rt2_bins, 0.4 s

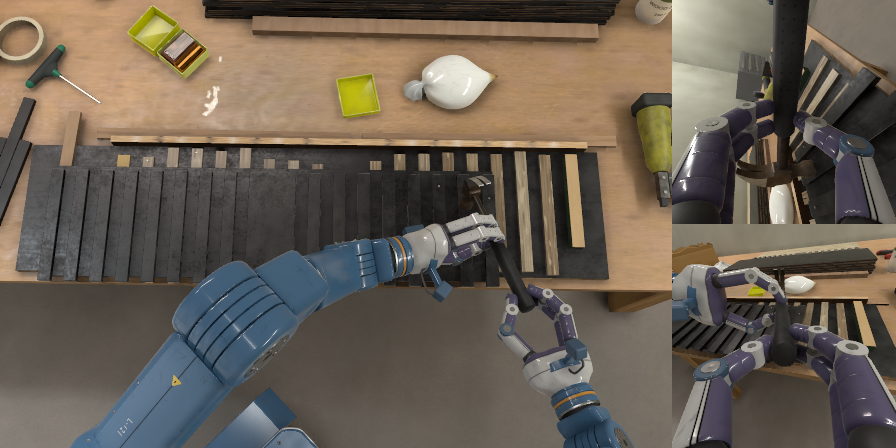R 680 14 135, 44 84 -31, 87 -49 -8, 13, tips 0 -17 145, 12 13 146, -12 13 146. L 720 116 115, 84 -46 -29, -35 -4 -94, 17, tips 0 18 145, 12 -17 146, -12 -16 146. Camera 362 89 1136, 19 20 -96, 72 -70 0

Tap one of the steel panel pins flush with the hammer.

0 128 128 124 128 128 128 255 128 128 128 128 128 128 128 128 128 128 128 124 128 129 128 250 128 128 128 128 128 128 128 128 128
